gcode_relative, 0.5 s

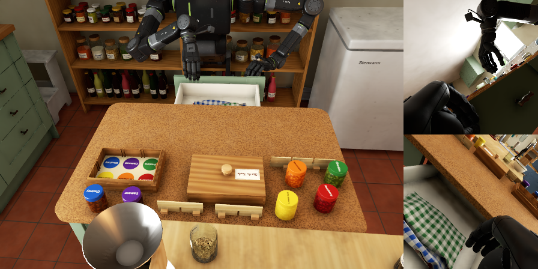R 509 8 887, 7 2 -100, 97 23 7, 40, tips 15 19 124, 21 74 125, 4 75 125, -13 75 122, -28 77 109. L 377 242 795, 64 -54 -55, -42 35 -83, 0, tips 16 -42 122, 21 -55 124, 4 -58 125, -12 -57 122, -28 -60 109. Base. Camera 1708 183 1590, -75 -10 -66, -10 99 -3

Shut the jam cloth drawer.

T2 G91 G1 X-0.5 Y-0.3 Z-3.5 A-0.4 B-0.2 C-0.1 S0.0
T2 M100 (thumb) -0.1 -2.3 -1.1
T2 M100 (index) 0.0 0.8 -0.9
T2 M100 (middle) 0.0 -1.6 -1.2
